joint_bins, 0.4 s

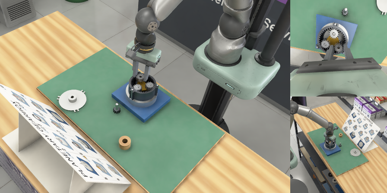R joints 7 15 -11 119 9 42 -41, 462 -109 117, 9 4 -100, 30 -95 -1, 32. Torso joints 502. Camera 1027 360 866, -51 -40 -76, -68 73 8

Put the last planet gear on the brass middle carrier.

128 128 128 128 128 128 128 109 128
